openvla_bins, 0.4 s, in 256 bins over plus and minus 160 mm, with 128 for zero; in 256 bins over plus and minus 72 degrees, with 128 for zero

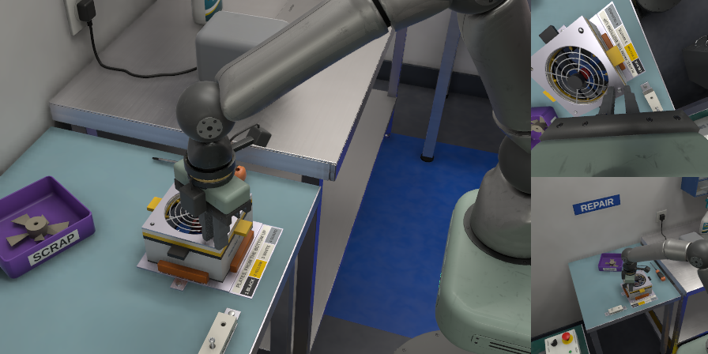R -75 88 965, 0 76 65, 71 46 -54, 16. Base. Camera 1586, 0 -76 -65

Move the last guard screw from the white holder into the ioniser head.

128 145 96 128 128 128 37 128 128 128
